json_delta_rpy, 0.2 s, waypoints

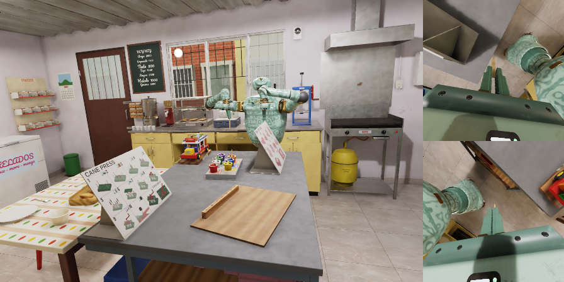R 420 -139 1124, 4 20 -98, 97 -24 -1, 1. L 436 201 1128, 0 0 -100, -81 -59 0, 9. Base. Camera 2245 1135 1413, -76 -62 -21, -62 78 -7

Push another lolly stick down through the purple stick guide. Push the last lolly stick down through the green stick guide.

{"right": {"position": {"x": 0.2, "y": -0.8, "z": -0.1}, "grip": 0.00}, "left": {"position": {"x": 0.3, "y": -0.7, "z": 0.1}, "grip": 0.00}, "base": {"forward": 11.1, "left": -9.2, "turn_left": -0.3}}
